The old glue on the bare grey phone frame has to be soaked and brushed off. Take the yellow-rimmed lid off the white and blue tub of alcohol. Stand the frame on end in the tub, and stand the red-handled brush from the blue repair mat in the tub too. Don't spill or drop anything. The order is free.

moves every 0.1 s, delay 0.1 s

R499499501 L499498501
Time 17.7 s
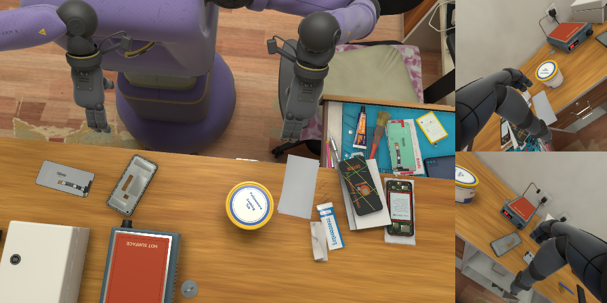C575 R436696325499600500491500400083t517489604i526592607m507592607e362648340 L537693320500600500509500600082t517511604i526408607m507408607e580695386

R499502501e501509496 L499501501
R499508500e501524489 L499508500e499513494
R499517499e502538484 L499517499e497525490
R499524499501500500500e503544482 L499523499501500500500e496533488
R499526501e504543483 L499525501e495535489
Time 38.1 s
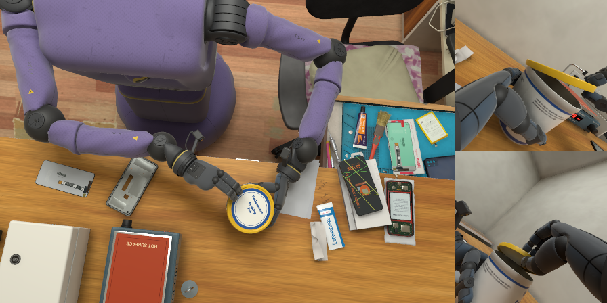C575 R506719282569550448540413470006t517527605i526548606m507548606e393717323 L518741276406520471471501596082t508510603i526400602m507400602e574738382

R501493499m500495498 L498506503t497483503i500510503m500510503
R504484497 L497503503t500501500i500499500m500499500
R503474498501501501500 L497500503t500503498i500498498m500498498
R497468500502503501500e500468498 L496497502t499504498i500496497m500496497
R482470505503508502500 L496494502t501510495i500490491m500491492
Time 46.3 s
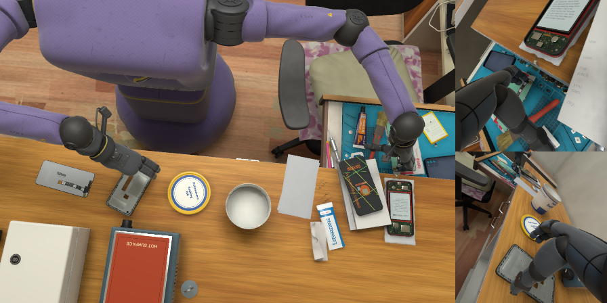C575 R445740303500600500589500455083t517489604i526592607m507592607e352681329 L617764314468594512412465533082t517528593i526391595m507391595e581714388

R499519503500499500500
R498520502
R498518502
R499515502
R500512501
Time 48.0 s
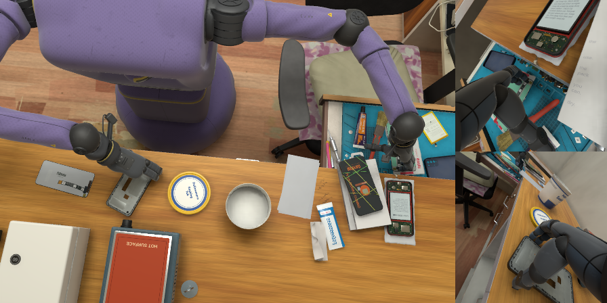C575 R445751303501600500590499456075t516496605i526587606m507587606e353687327 L617764314468594512412465533082t517528593i526391595m507391595e581714388

Rt501502500i500499500
Ri500499500m500499500
Rt501509502i500495501m500497501
Rt501516502i500490501m500494501
Rt501521502i500486501m500492501
hold
R498502501t501520501
R498498501503500499500
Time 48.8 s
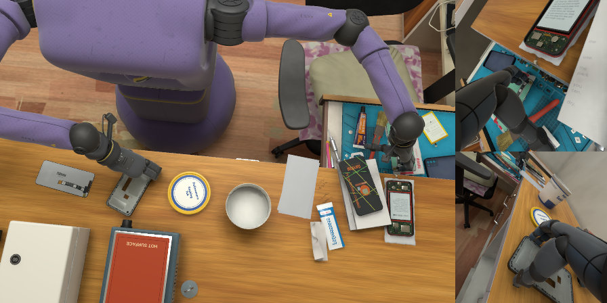C575 R445751303500600500590500456072t516498606i526585607m507585606e353687327 L617764314468594512412465533082t517528593i526391595m507391595e581714388

R498493501505500498500e497499501
R498486500508500496500
R498480500510500495500
R498479499514501493500
R498478498516501492500
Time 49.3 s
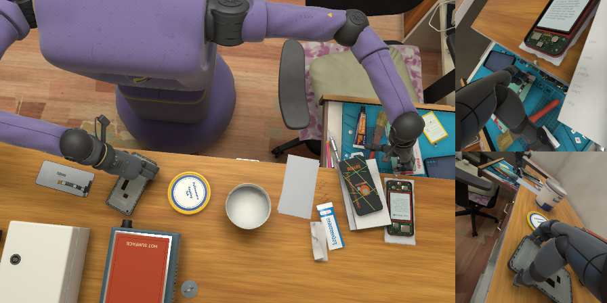C575 R444744303508598517590500456071t516498606i526585607m507585607e349689328 L617764314468594512412465533082t517528593i526391595m507391595e581714388

R499478497517501492500
R500478497516502491500
R501480496516504491500
R500481495516506491500
R501482494516507491500e500509499
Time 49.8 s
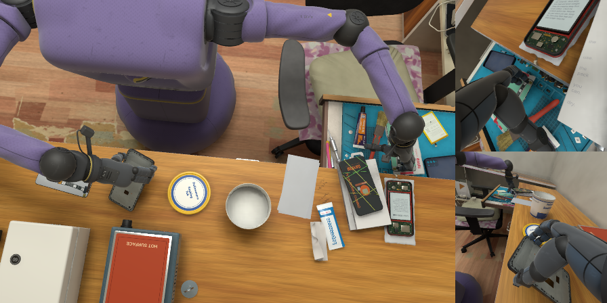C575 R445734301525586544587500450071t516498606i526585607m507585607e347698327 L617764314468594512412465533082t517528593i526391595m507391595e581714388

R501483494515507491500
R501483493514508491500
R499484494514509490500
R499484494513509489500
R498484494512510490500
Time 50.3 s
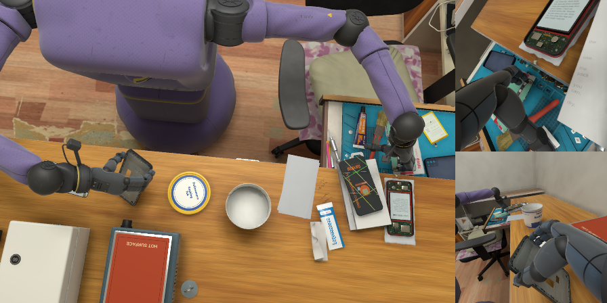C575 R446725298547566559578500438071t516498606i526585607m507585607e345703327 L617764314468594512412465533082t517528593i526391595m507391595e581714388

R498481495512511490500
R498478496511511489500
R503475495510511488500
R511473493509512488500
R523470491507512487500e511495495
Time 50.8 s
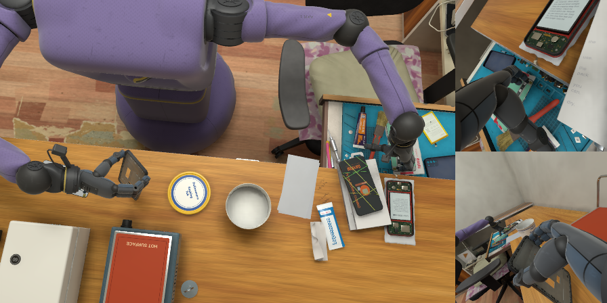C575 R449713294571542557563499423071t516498606i526585607m507585607e342705329 L617764314468594512412465533082t517528593i526391595m507391595e581714388

R532468490506512487500
R537467489505513487500
R537469488505513487500
R537473488505513486500
R537477489505513486500
